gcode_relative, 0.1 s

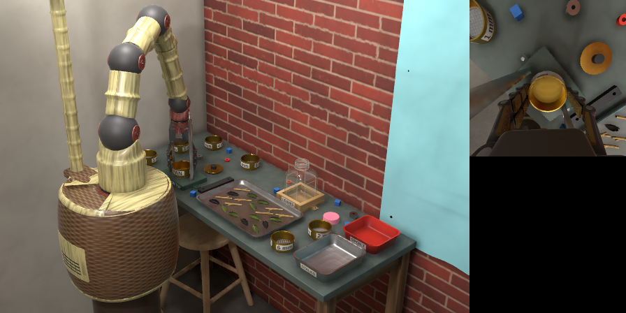R 470 244 822, 1 0 -100, 75 -66 0, 79. Base. Camera -989 -1632 2046, 61 65 -45, 73 -68 0

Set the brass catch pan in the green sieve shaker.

G91 G1 X0.0 Y0.0 Z0.0 A0.0 B0.0 C0.0 S92.3
